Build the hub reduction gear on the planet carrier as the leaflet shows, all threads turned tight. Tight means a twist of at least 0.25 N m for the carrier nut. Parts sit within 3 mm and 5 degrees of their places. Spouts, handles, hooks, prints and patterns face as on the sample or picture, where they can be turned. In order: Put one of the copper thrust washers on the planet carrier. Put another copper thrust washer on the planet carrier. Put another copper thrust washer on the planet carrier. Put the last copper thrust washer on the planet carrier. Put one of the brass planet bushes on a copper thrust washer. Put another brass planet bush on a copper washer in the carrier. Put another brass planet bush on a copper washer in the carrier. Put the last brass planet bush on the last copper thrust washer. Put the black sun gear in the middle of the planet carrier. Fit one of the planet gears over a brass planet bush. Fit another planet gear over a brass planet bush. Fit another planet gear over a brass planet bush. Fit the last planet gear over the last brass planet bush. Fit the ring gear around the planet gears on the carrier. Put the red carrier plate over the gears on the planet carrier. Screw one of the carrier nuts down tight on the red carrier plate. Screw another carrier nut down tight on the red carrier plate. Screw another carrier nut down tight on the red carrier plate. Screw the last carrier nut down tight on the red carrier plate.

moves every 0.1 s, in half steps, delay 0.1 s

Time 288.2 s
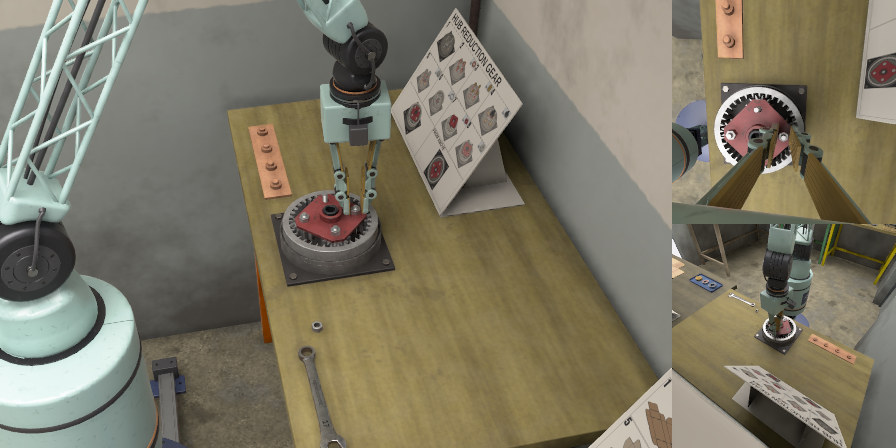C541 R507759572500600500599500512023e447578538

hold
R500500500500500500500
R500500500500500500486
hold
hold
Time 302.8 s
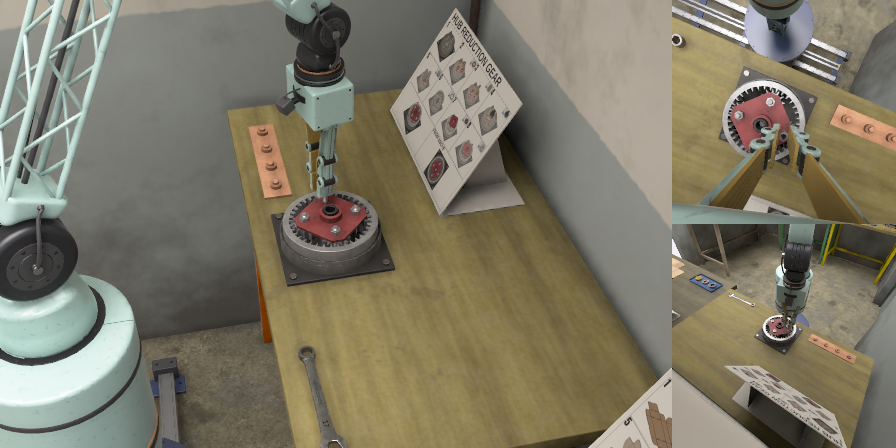C541 R491754579500600500456500590017e435573540

hold
R500500500
R500506500
R498510501
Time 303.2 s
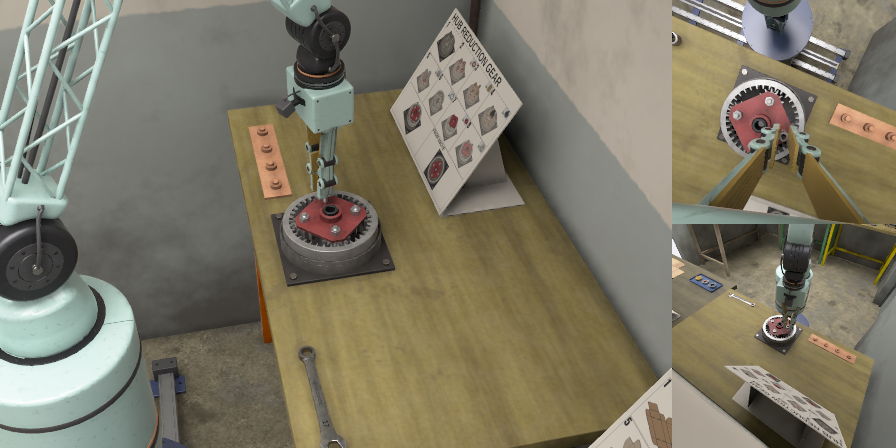C541 R491755579500600501456499590017e435573540

R500512500
R500510500
R499510498
R497510499
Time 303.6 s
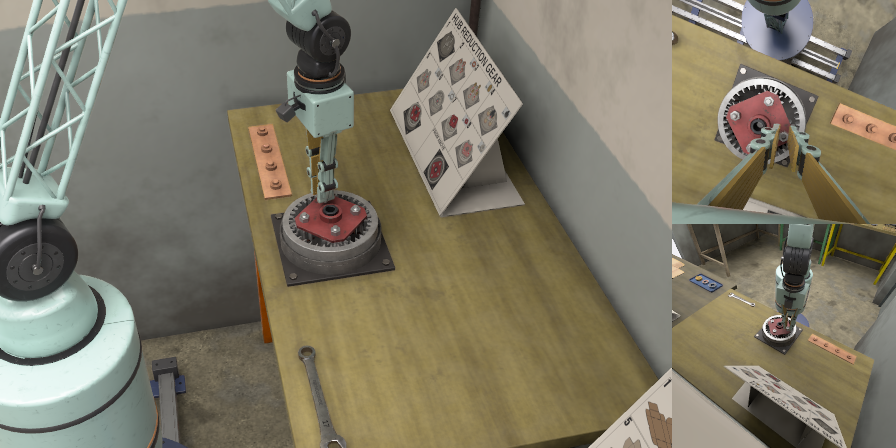C541 R491757580500600501456499590017e437575541

R500506500
hold
hold
hold
hold
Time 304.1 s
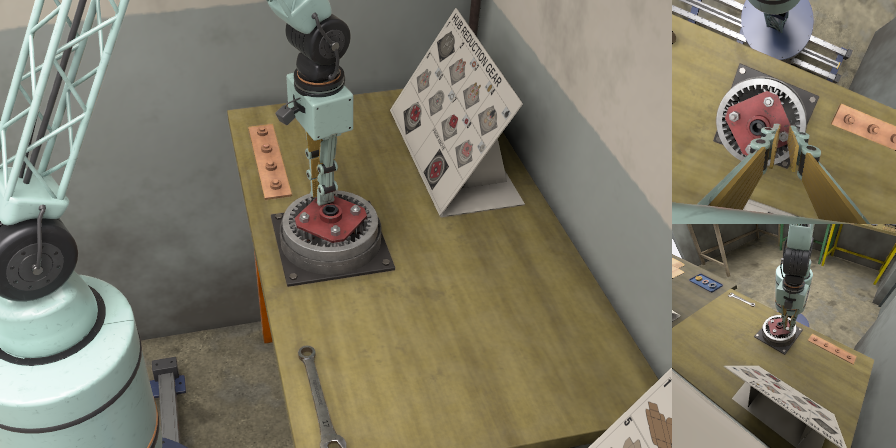C541 R491758579500600501456499590017e438575542

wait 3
R499500503500534500500
R499500503500566500500
R500500504500576500500
R500500504500578500500
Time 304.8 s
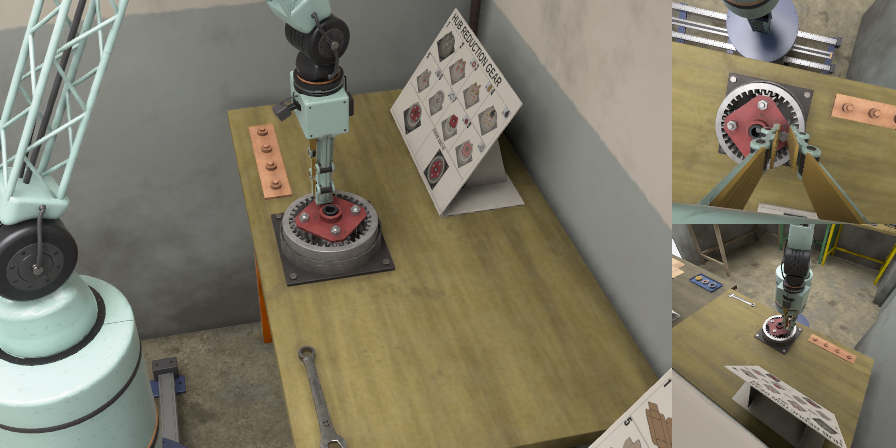C541 R490758580500600500480500598017e437575542

R500500504500578500500
R501500504501578502500
R501500504501578502500
R501500504502576499500
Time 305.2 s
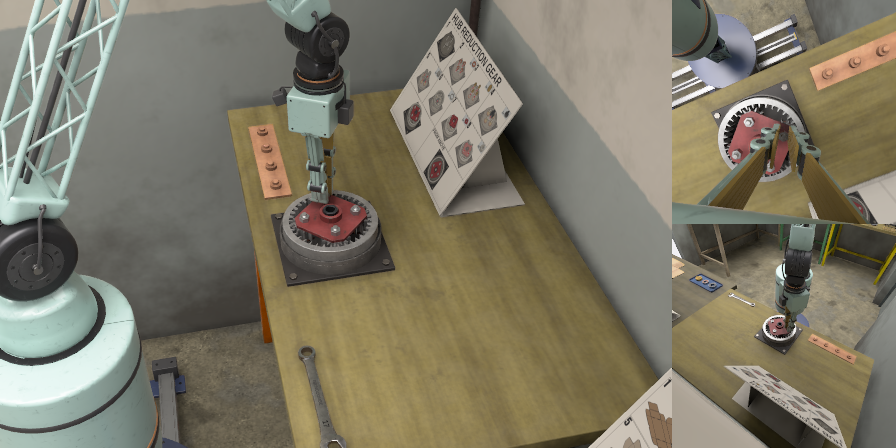C541 R491758581500600500539500592017e438575543

R501500504502576499500
R503500501500578500500
R503500501500578500500
R503500501502576499500
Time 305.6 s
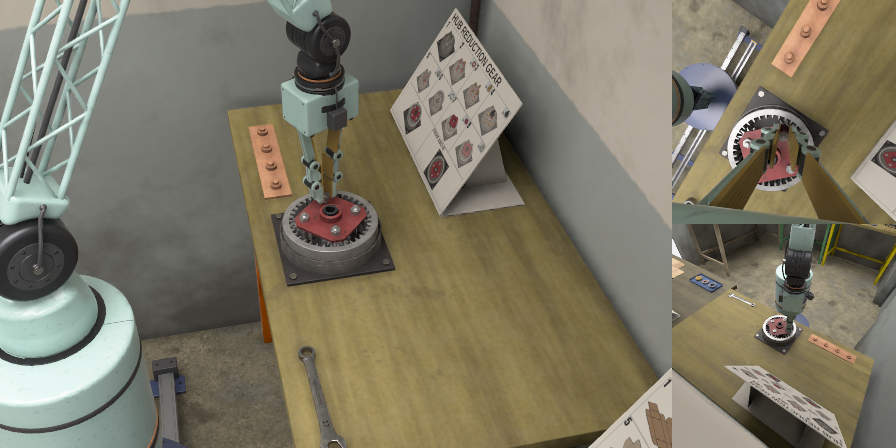C541 R491758581500600500584500554017e438576543

R503500501500578500500
R504500500500578500500
R504500499502578499500
R504500499502578499500
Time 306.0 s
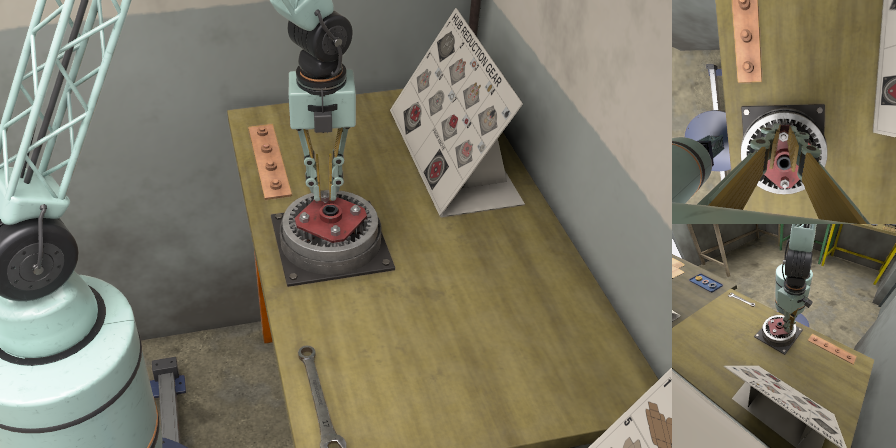C541 R492758582500600500600500497017e438576543

R504500499500578500500
R503500497500578500500
R501500497500578500500
R501500497500578500500
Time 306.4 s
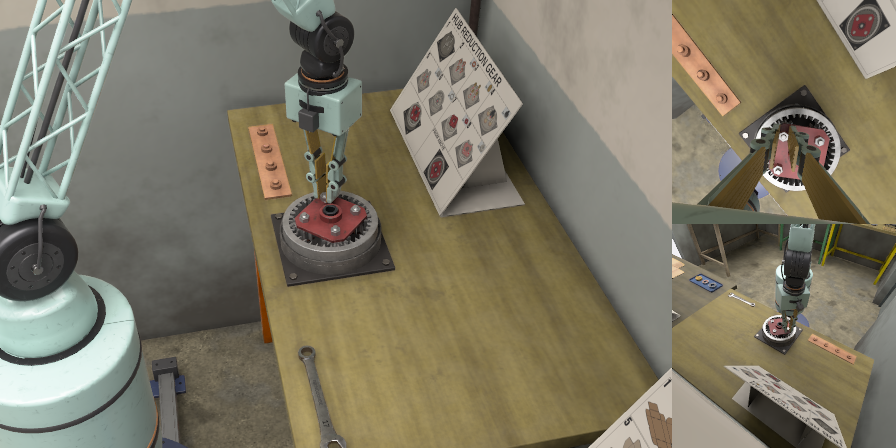C541 R493758581501600500580500440017e439576543

R501500497500580500500
R500500496500582500500
R500500496500574500500
R499500498500542500500
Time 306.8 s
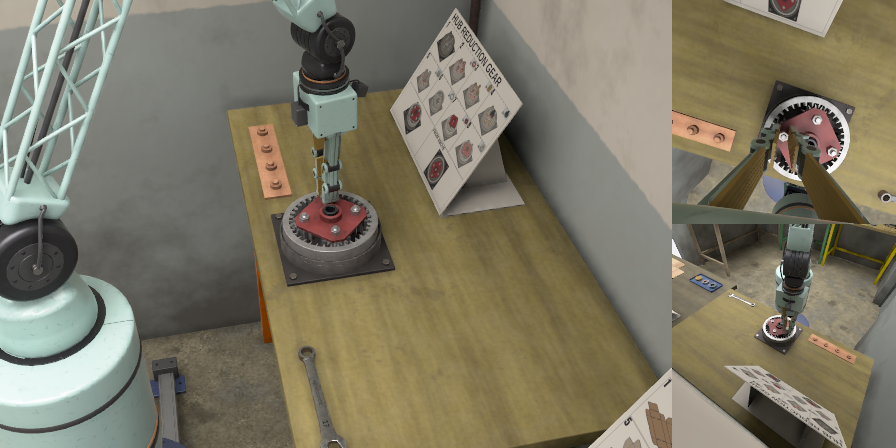C541 R493759581501600500531500405017e439576543

hold
hold
R500500500501500502510
R500500500498502501506
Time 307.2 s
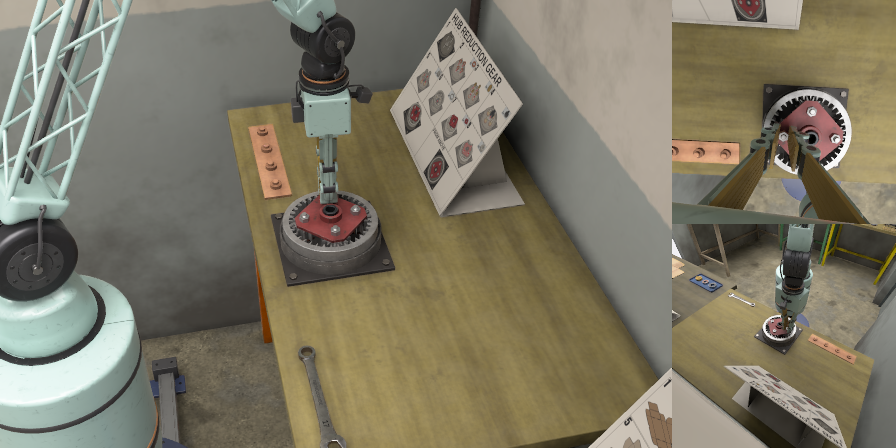C541 R493759580501600500512500401017e439576543

R500500500500494500500
R501500502500464500500
R502500506500434500500
R500500506500420500500
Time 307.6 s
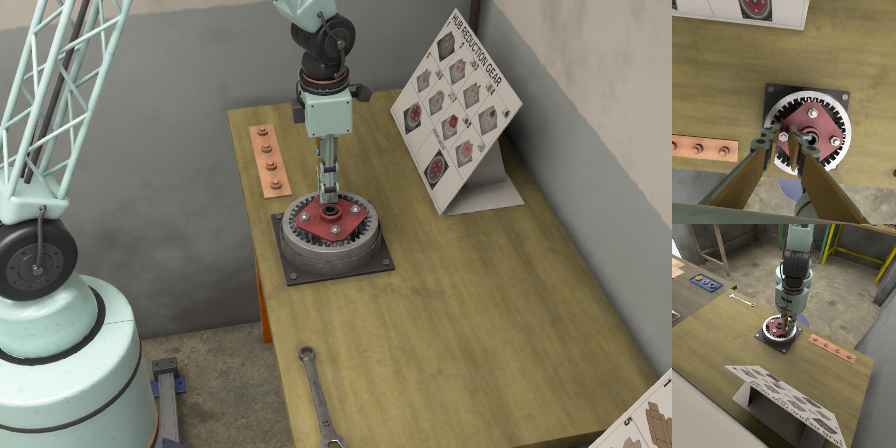C541 R493759580500600500523500403017e439576543

R500500504500418500500
R497500503500418500500
R495500504500418500500
R495500504500418500500
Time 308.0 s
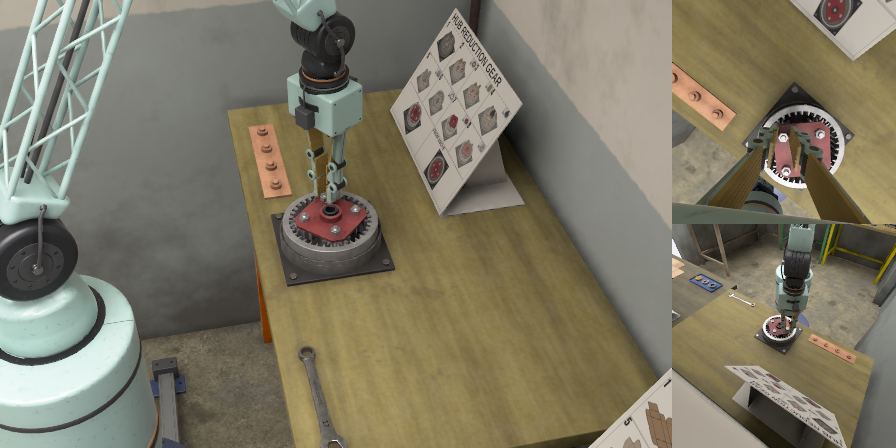C541 R493759581501600500575499434023e439576543

R494500502500420500500
R496500500500422500500
R496500500500422500500
R496500500500422500500
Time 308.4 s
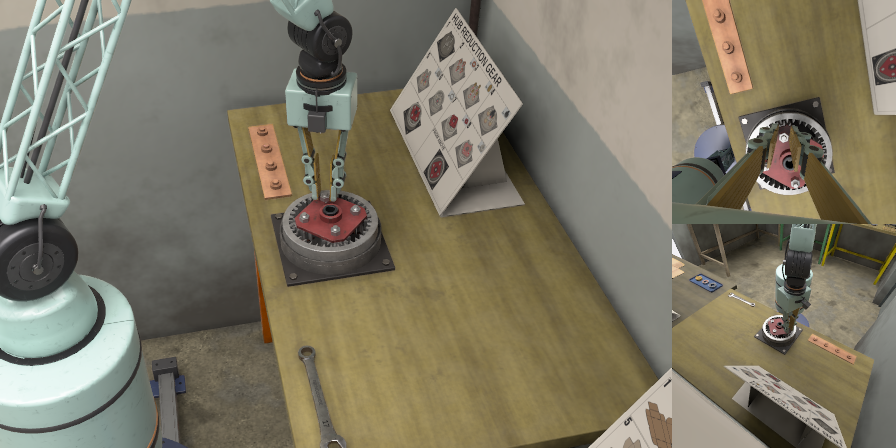C541 R492759582501600500600499491023e438576544

R496500500500424500500
R496500500500424500500
R495500498500424500500
R496500495500422500500
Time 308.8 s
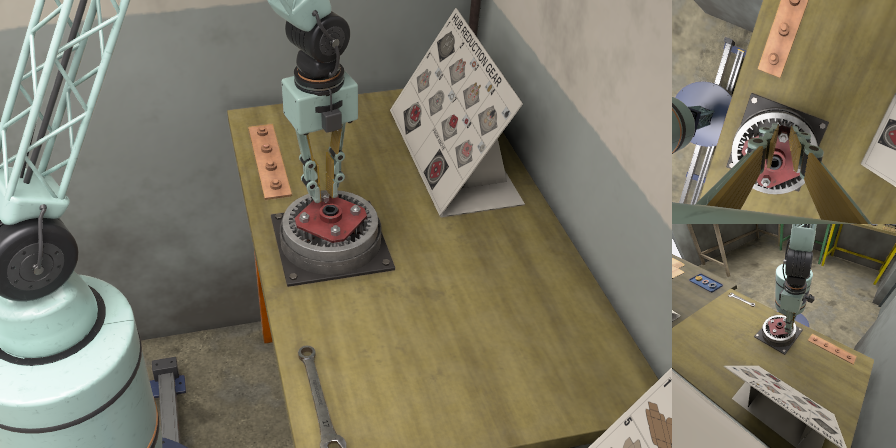C541 R491759582501600500588499548023e438576543

R496500495500422500500
R497500497500424500500
R498500494500424500500
R500500494500422500500
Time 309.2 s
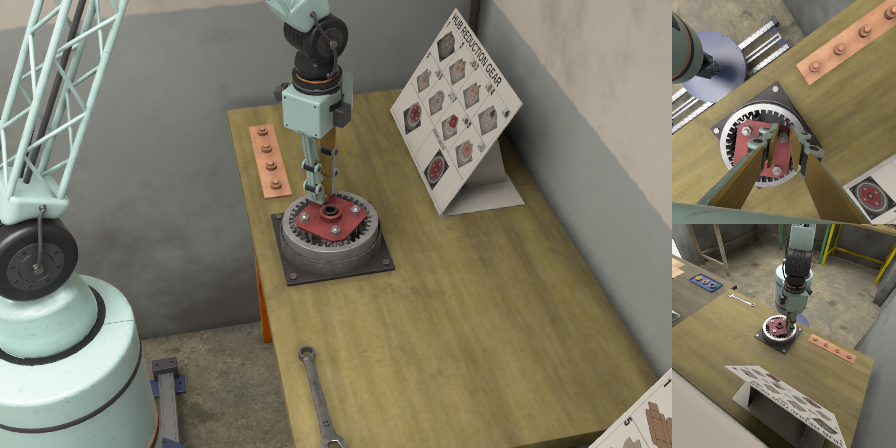C541 R490758581500600501545499589023e437575543

R502500495500422500500
R503500497498438501500
R502500499498470501500
hold
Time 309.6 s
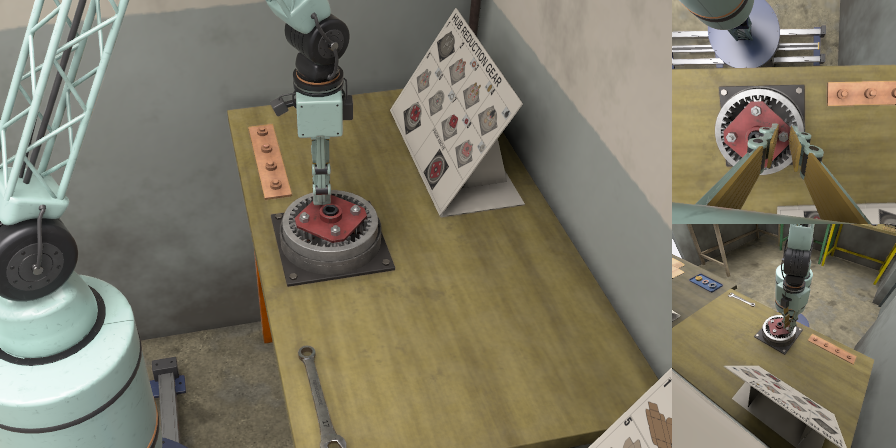C541 R490758580500600501491499600023e438575542

hold
R500502500500500500489
hold
hold
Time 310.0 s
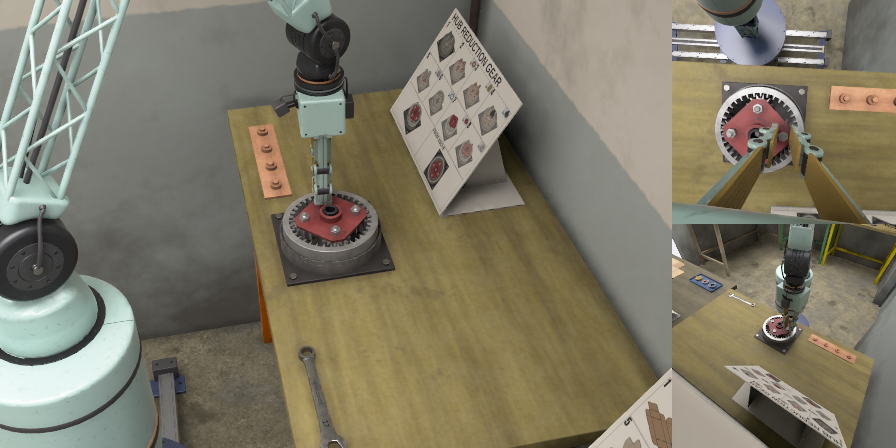C541 R490759580500600500488500599021e438575542

R500500500
hold
hold
R500500500500504500500
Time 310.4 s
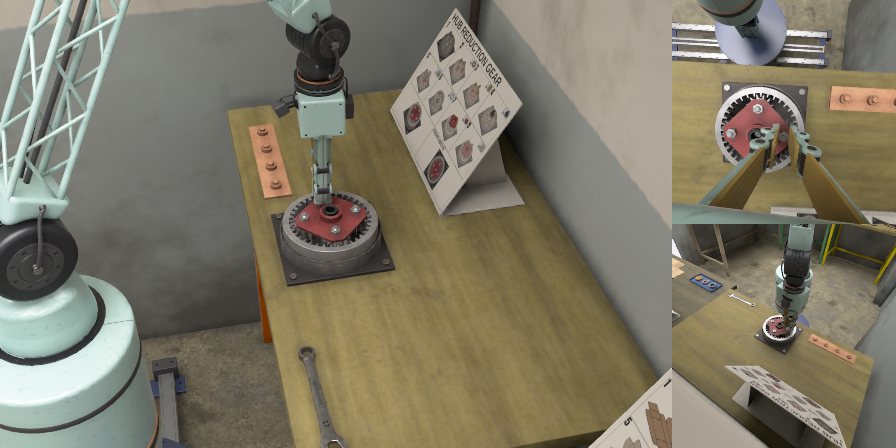C541 R490759580500600500488500599018e438575542

R501500502500530500500
R501500504500562500500
R501500504502576499500
R501500504502576499500
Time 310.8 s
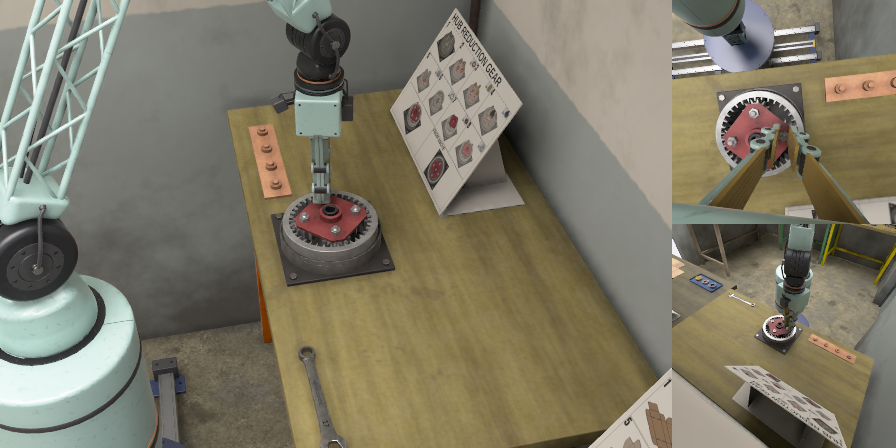C541 R490759580500600500512500599017e438575543

R501500504500576500500
R503500503500578500500
R503500503502578499500
R503500501500576500500
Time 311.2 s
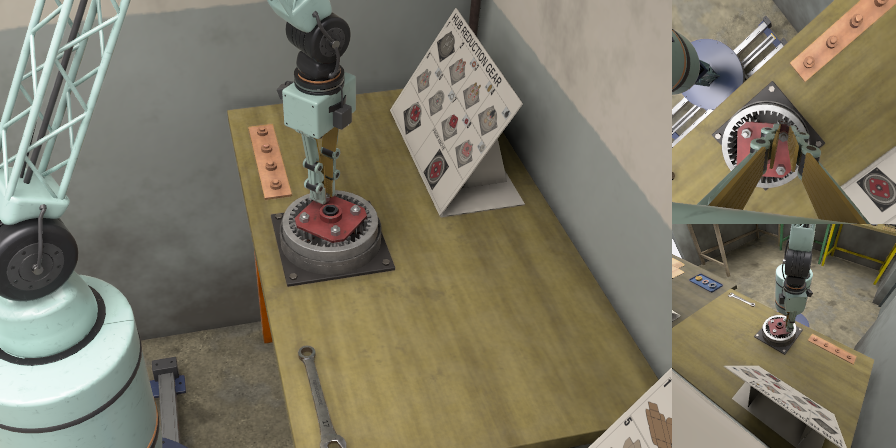C541 R491759581500600500566500575017e438576543

R503500501500576500500
R503500501500578500500
R504500500500578500500
R504500499500576500500
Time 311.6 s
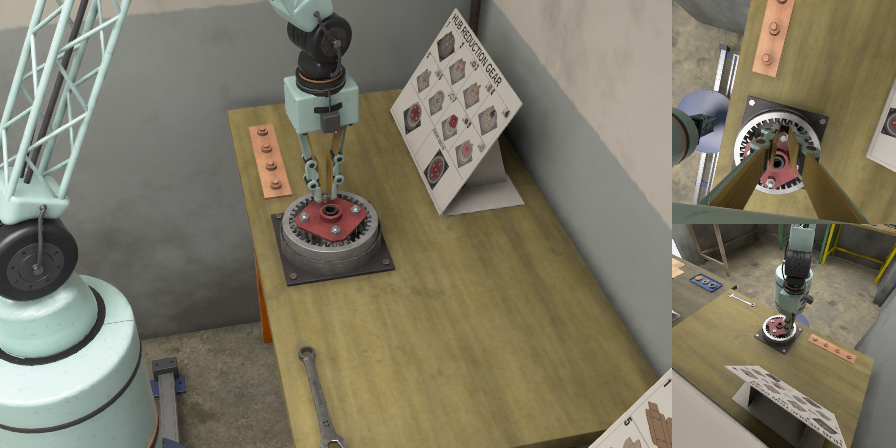C541 R492759581500600500597500525017e438576543

R504500499500576500500
R504500499500578500500
R504500499500578500500
R503500497500578500500
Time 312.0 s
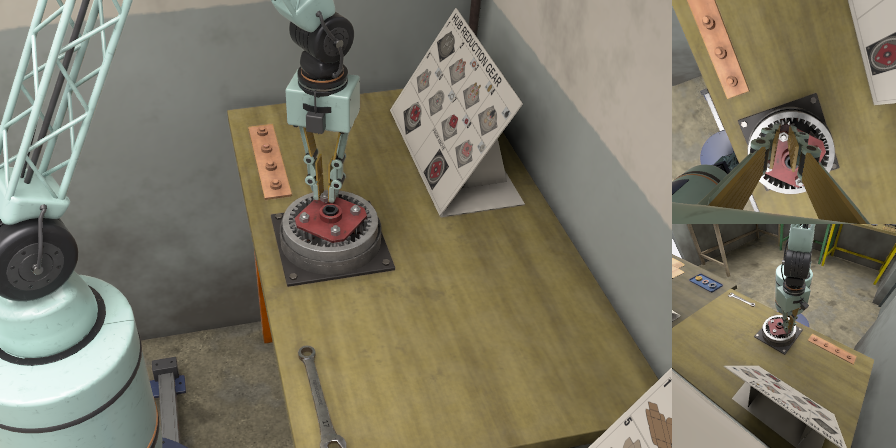C541 R492759581500600500594500466017e439576543

R501500497499580498500
R501500497500582500500
R500500496500582500500
R500500496500580500500
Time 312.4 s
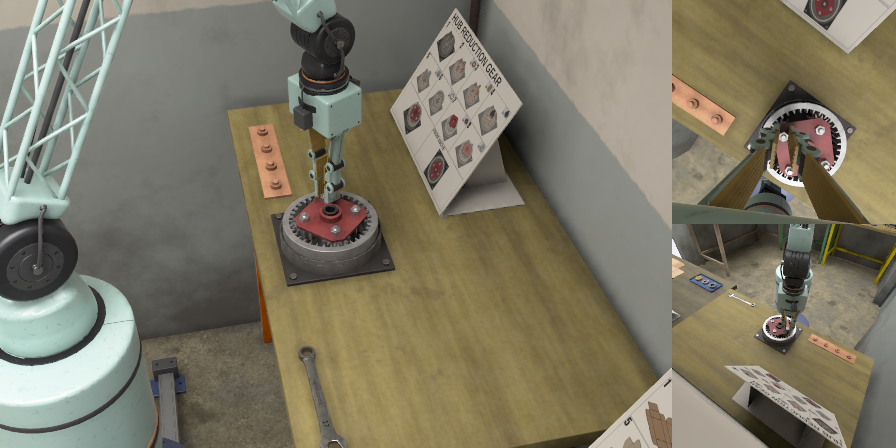C541 R493759581500600500557500418017e439576543

R500500496500570500500
R499500498498540501500
hold
hold
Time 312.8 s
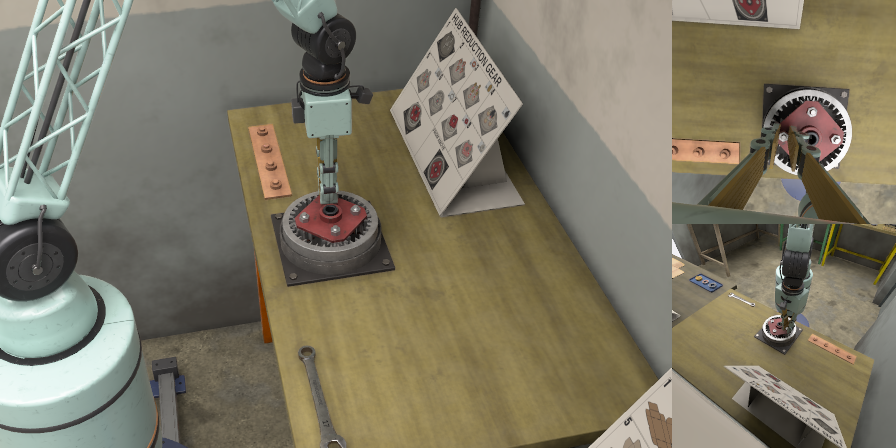C541 R493759580500600500512500401017e439576543

R500500500500500500510
R500500500500496500506
R501500502500466500500
R502500506500434500500
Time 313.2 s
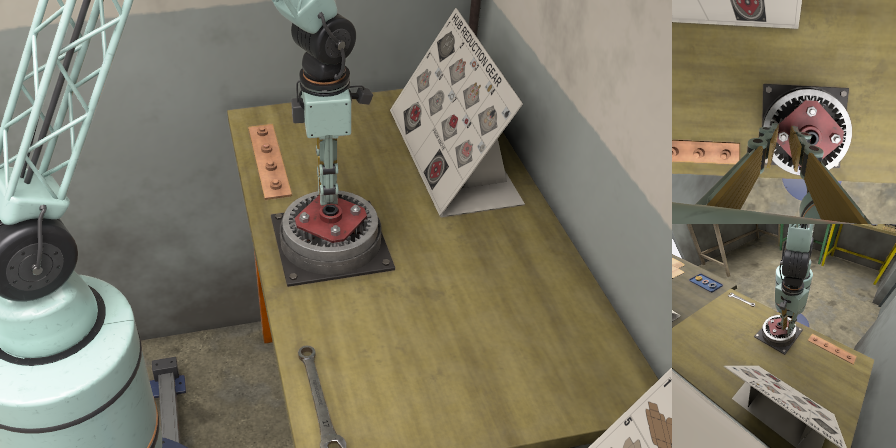C541 R493759580500600500512500401025e439576543

R500500506498420501500
R498500505498418501500
R497500503500418500500
R497500503502418499500
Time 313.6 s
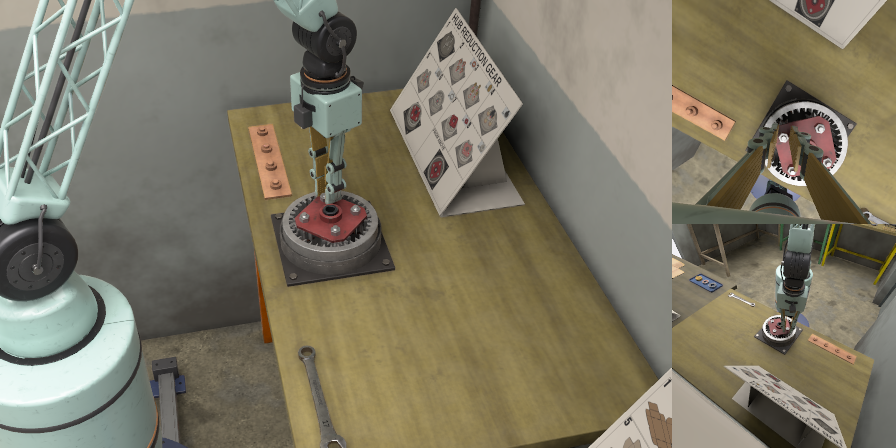C541 R493759581500600499563499423023e439576544

R494500502500420500500
R494500502500420500500
R494500502500420500500
R496500500500422500500
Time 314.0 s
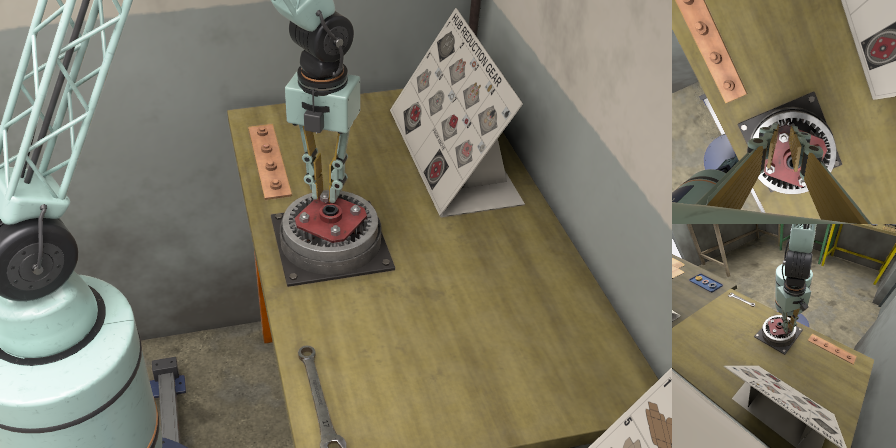C541 R492759582500600500597500475023e439576544

R496500500500424500500
R496500500500424500500
R495500498500424500500
R497500497500422500500
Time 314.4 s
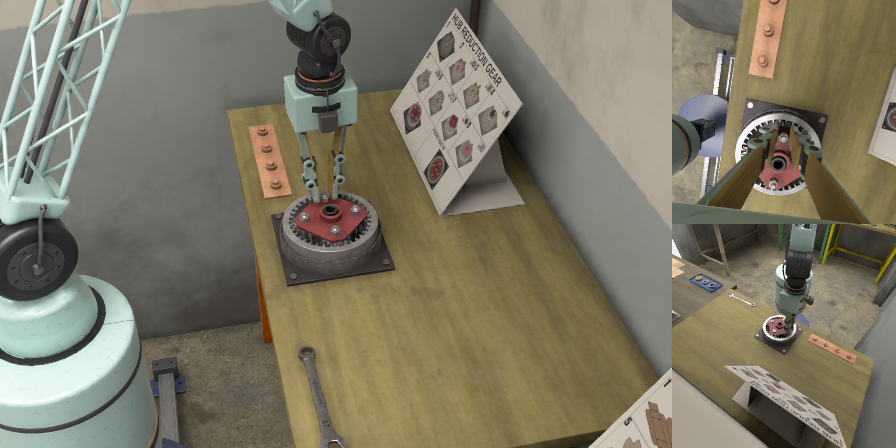C541 R491759582500600500594500534023e438576544

R497500497500422500500
R496500495500424500500
R496500495500424500500
R498500494500422500500
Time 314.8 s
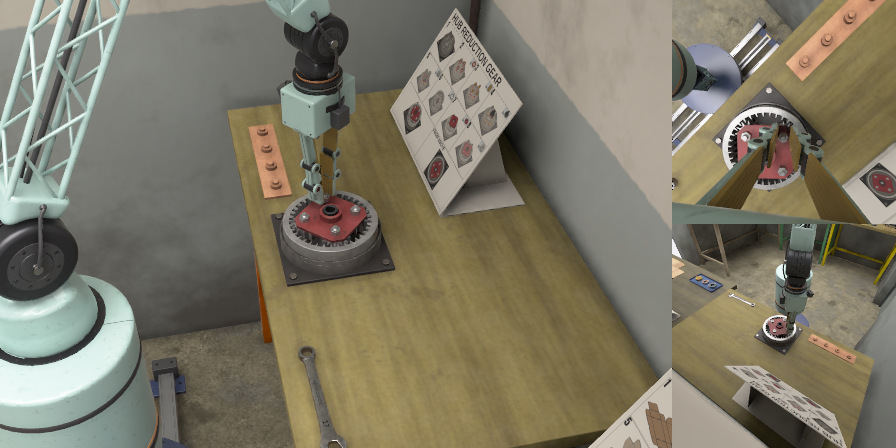C541 R490759581501600500559499581023e437575543

R499500496500422500500
R502500495500424500500
R503500497498438501500
R501500497498470501500
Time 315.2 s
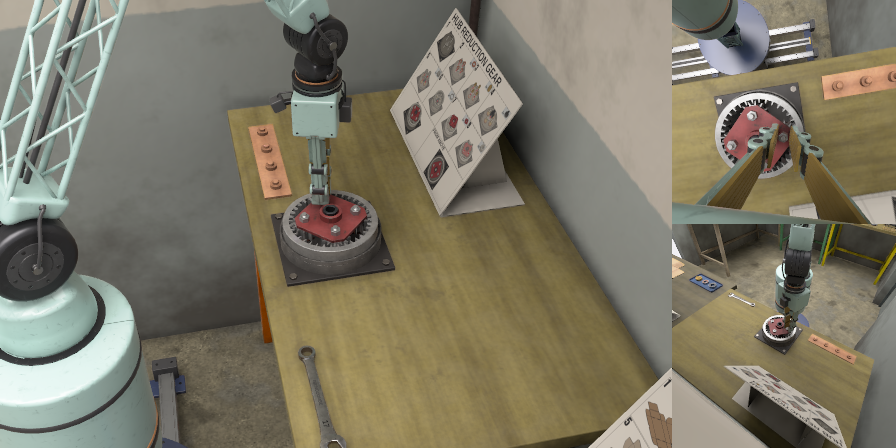C541 R490759580500600501503499600023e437575542

R500500500500494500500
hold
hold
R500500500500500500490
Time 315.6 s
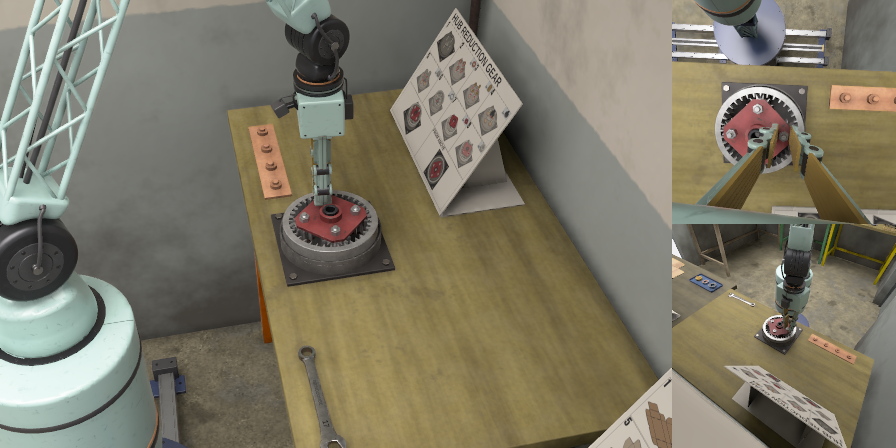C541 R490759580500600500489500599023e438575542

hold
hold
hold
hold
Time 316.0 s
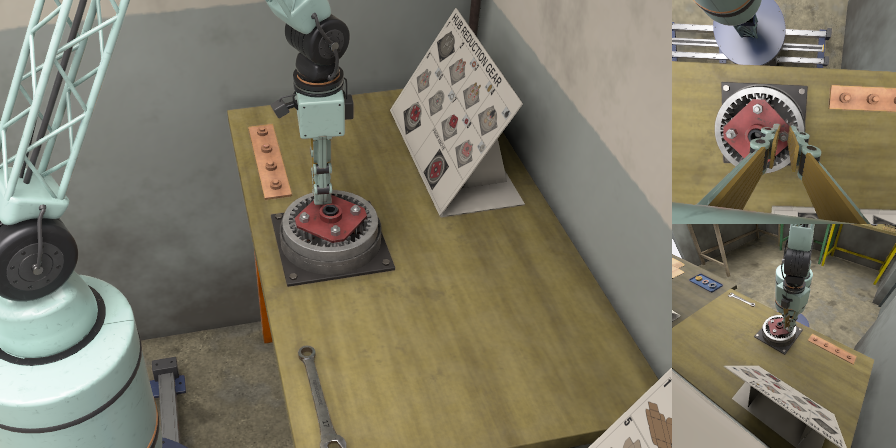C541 R490759580500600500489500599017e438575542

R500500500500500500495
R500500500500516500500
R501500502500546500500
R501500504500568500500
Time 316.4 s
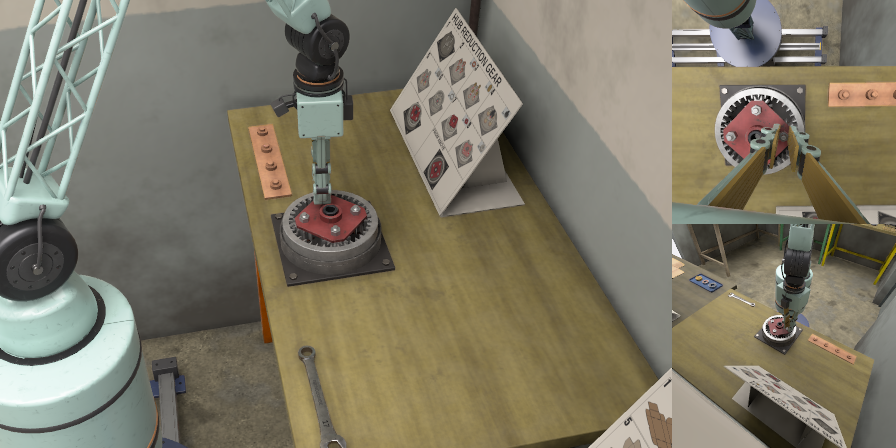C541 R490759580500600500499500600017e438575542

R501500504500576500500
R501500504500578500500
R503500503500578500500
R503500503500576500500
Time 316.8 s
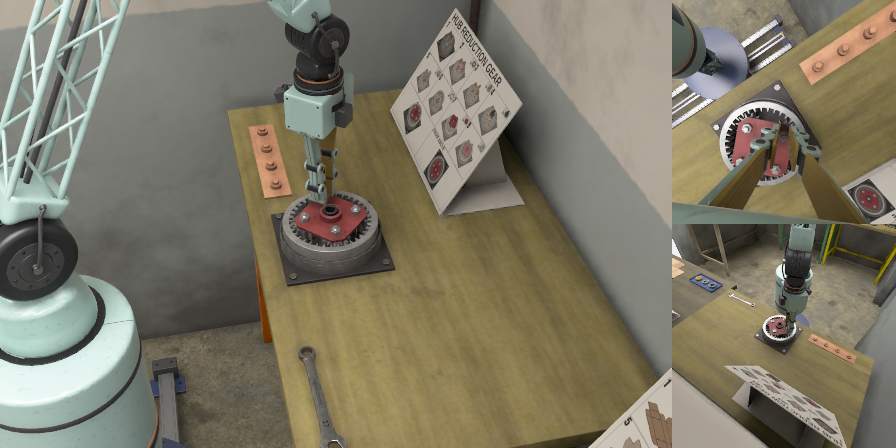C541 R491759581500600500555500584017e438576543

R503500501500576500500
R503500501500576500500
R504500500500578500500
R504500500500578500500
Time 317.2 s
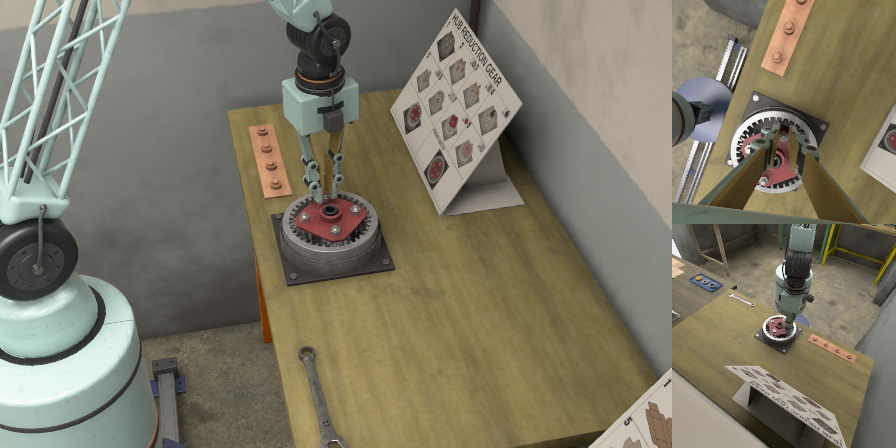C541 R491759581500600500592500539017e438576543

R504500500500576500500
R504500499500576500500
R504500499500578500500
R504500499500580500500
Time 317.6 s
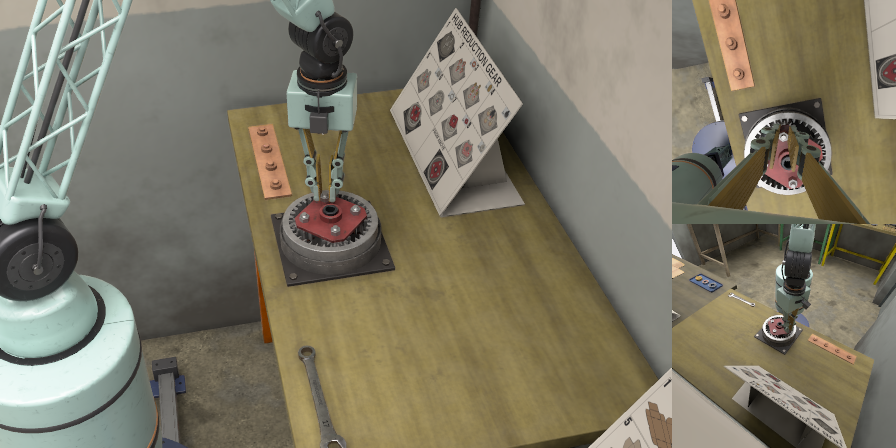C541 R492759582500600500598500480017e439576544

R503500497500580500500
R503500497500580500500
R503500497500582500500
R501500497500582500500
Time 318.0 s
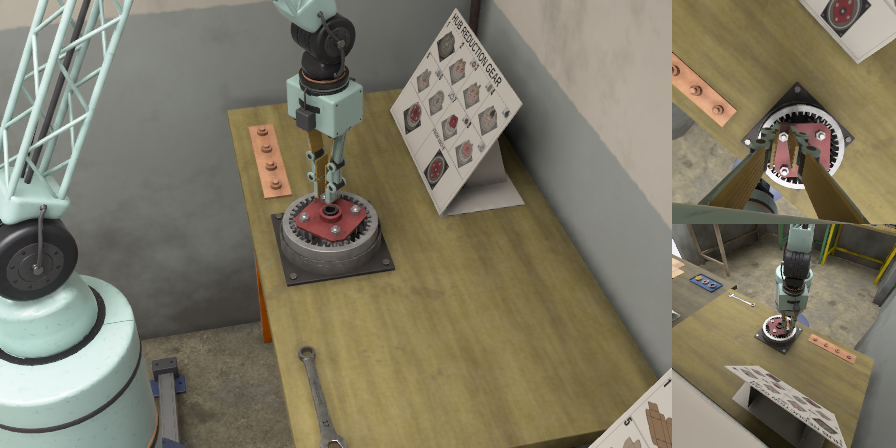C541 R493759581500600500568500427017e439576543

R500500496500580500500
R500500496500578500500
R499500498500552500500
R499500498500520500500
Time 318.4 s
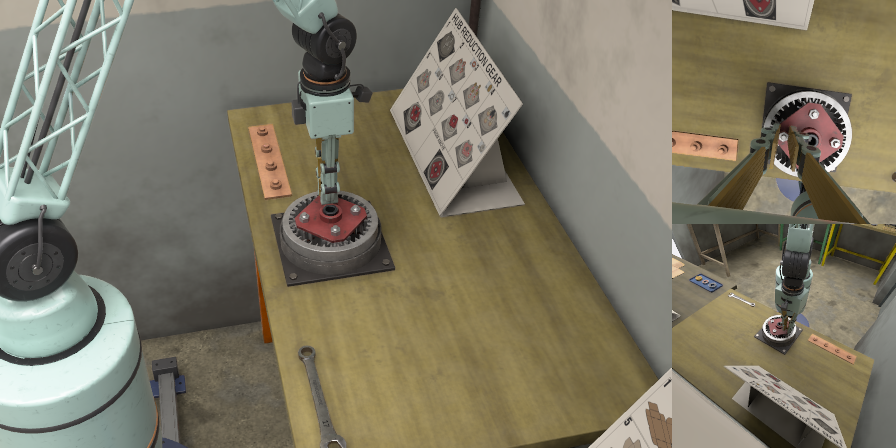C541 R493759580500600500515500401017e439576543

hold
hold
R498500501500500500510
R500500500500494500506
R501500502500466500500
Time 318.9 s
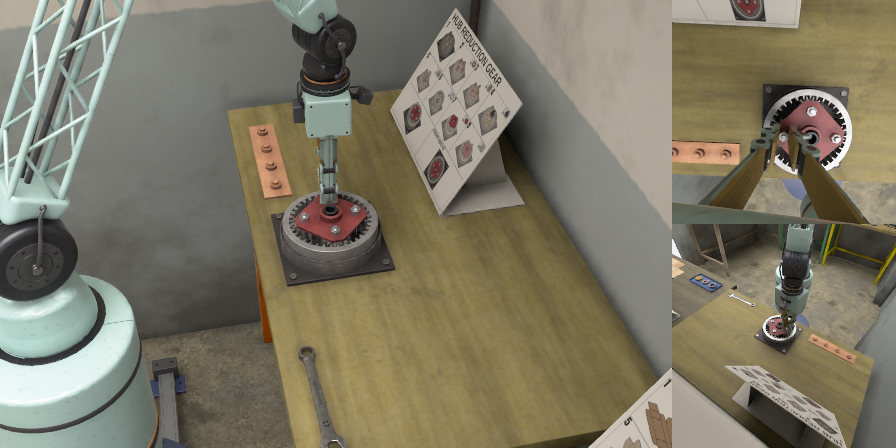C541 R493759580500600500511500401017e439576543

R502500506500434500500
R500500506500420500500
R498500505500418500500
R497500503500418500500
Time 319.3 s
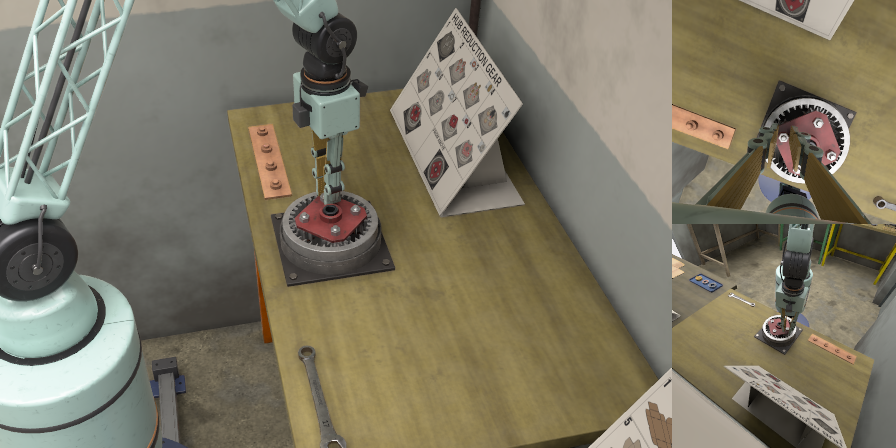C541 R493759581500600500551500414023e440576543

R497500503500418500500
R495500504500420500500
R494500502500420500500
R494500500500420500500
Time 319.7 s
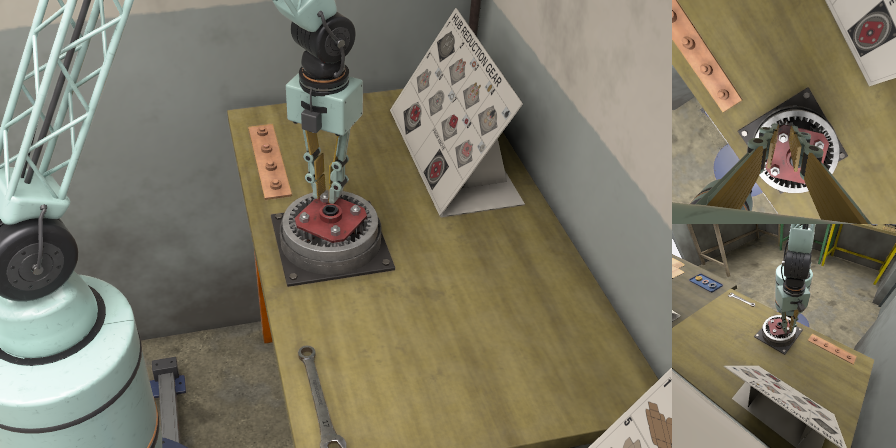C541 R493759582500600500592500460023e439576544

R496500500500422500500
R496500500500424500500
R496500500500424500500
R496500500502424499500
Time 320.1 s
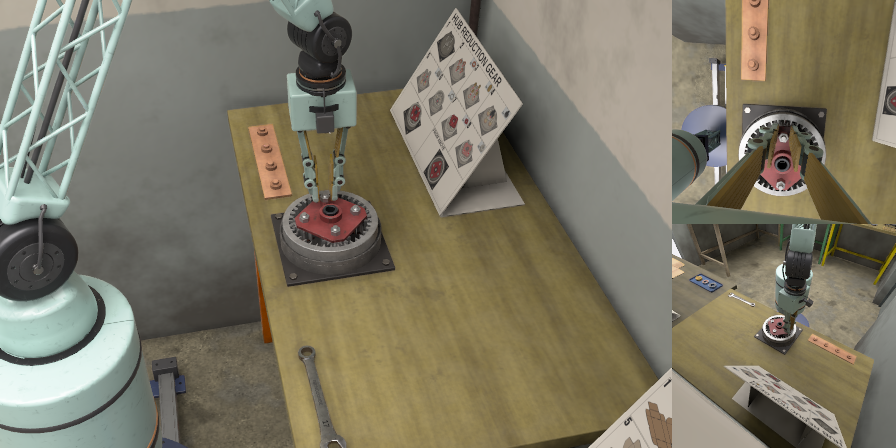C541 R491759582500600500598500520023e438576544

R497500497500422500500
R496500495500422500500
R497500497500424500500
R496500495500424500500
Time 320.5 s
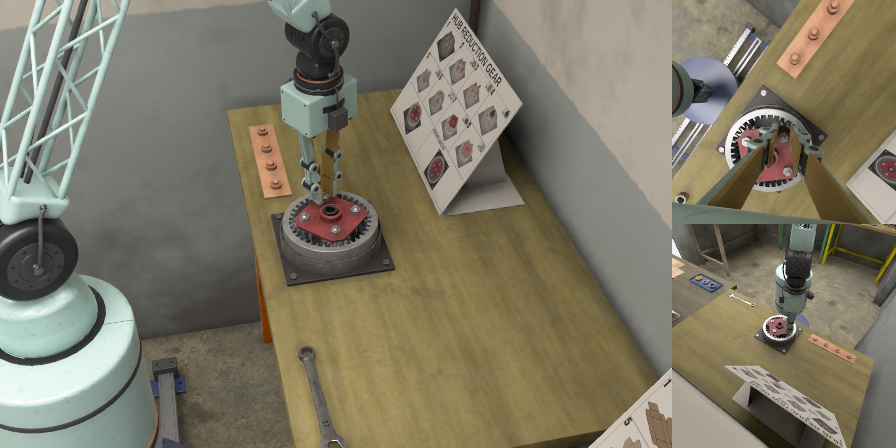C541 R490759581500600500570499572023e438576543

R496500495500422500500
R500500494500422500500
R502500495500424500500
R503502497500438500500
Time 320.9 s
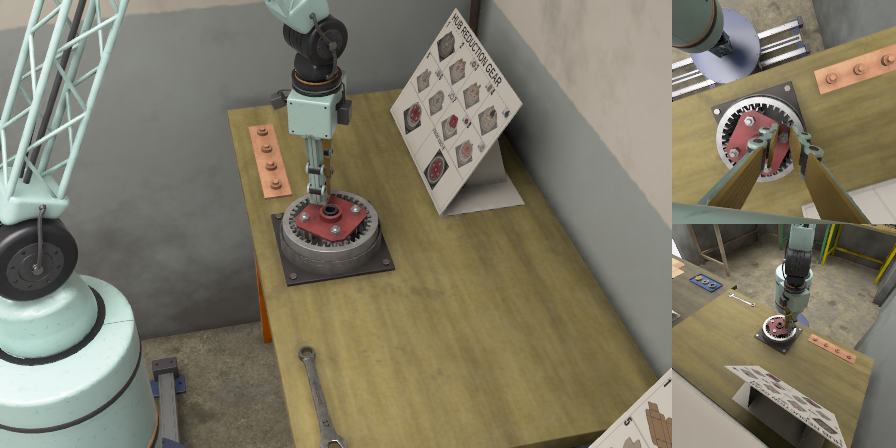C541 R490759580500600501517499598023e437575543

R502500499500468500500
hold
R500500500
hold
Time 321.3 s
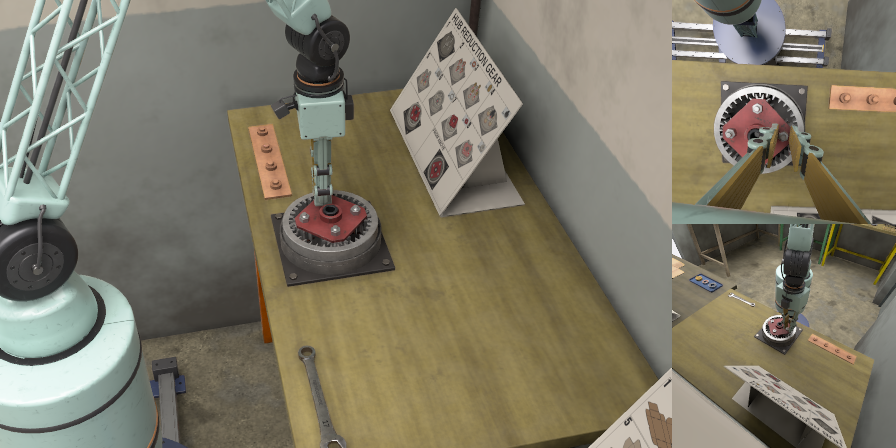C541 R490759580500600501488499599023e438575542

R500500500498502501486
hold
R500500500500500500500
hold
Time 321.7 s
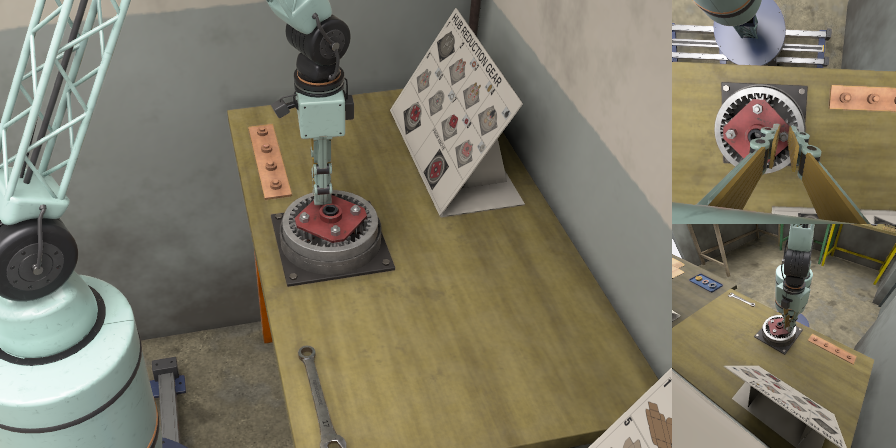C541 R490759580500600500489500599017e438576543

hold
hold
R500500500500516500500
R501500502500546500500
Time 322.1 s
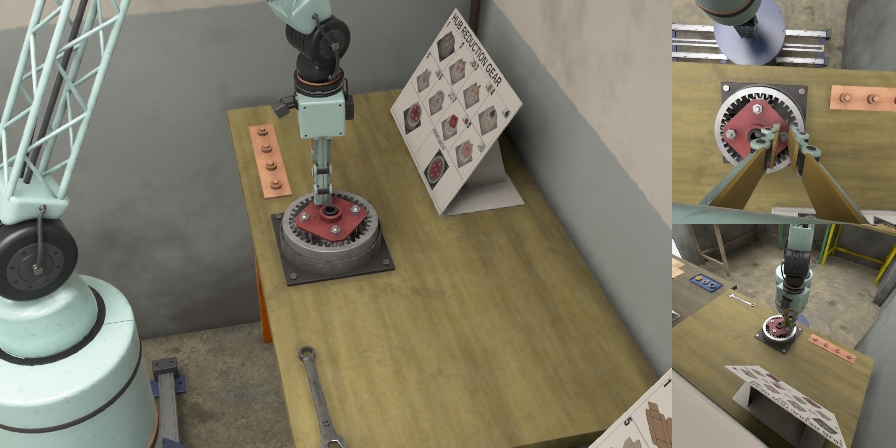C541 R490759580500600500489500599016e438576543

R501500504500568500500
R501500504500576500500
R501500504500578500500
R501500504500578500500
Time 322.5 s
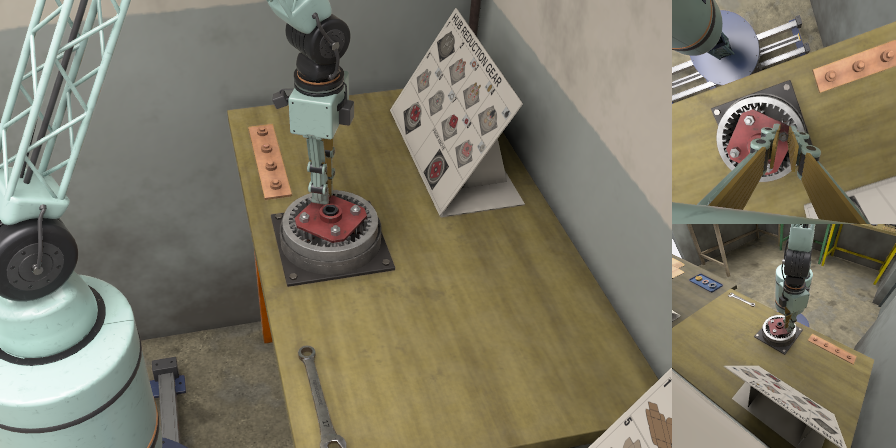C541 R491759581500600500534500594016e438576543

R503500503500576500500
R503500501500576500500
R503500501500576500500
R503500501500578500500
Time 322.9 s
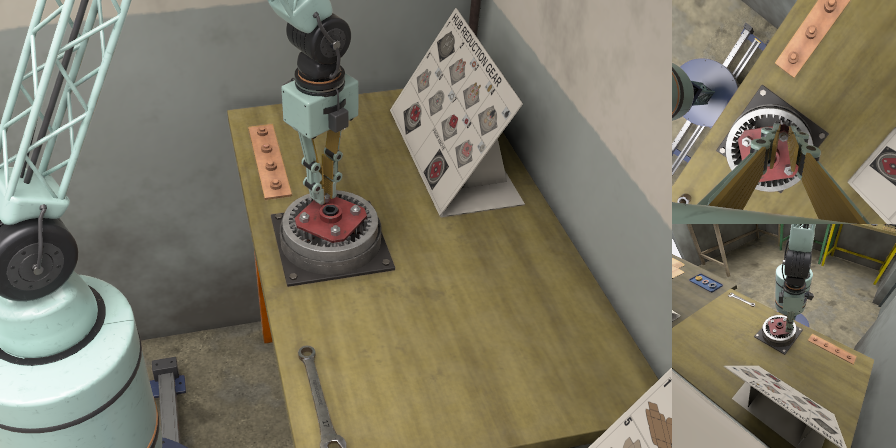C541 R491759581500600500581500559016e438576543

R503500501500578500500
R504500500500576500500
R504500499500576500500
R504500499500578500500
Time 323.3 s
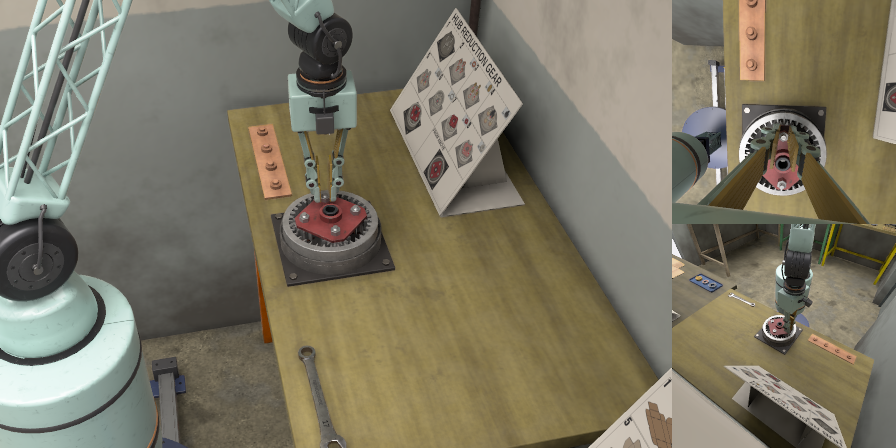C541 R492759581500600500600500503016e439576543

R504500499500580500500
R504500499500582500500
R503500497500582500500
R503500497500580500500
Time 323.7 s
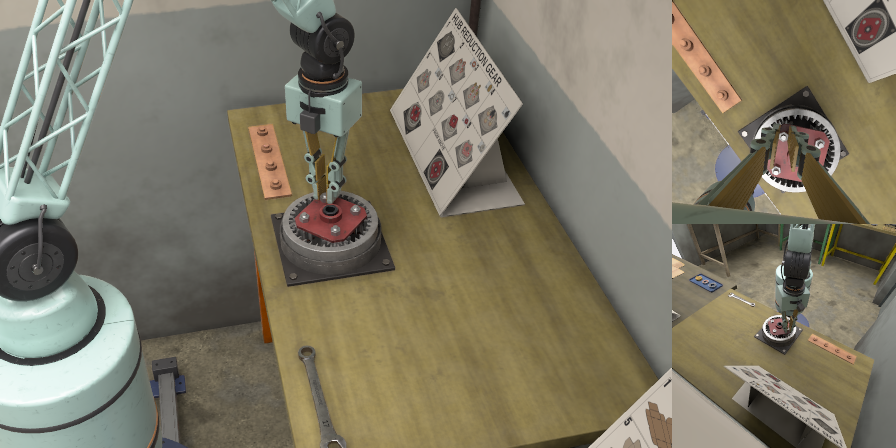C541 R493759581500600500583500444016e439576543

R501500497500580500500
R500500496500580500500
R500500496500578500500
R501500497500554500500
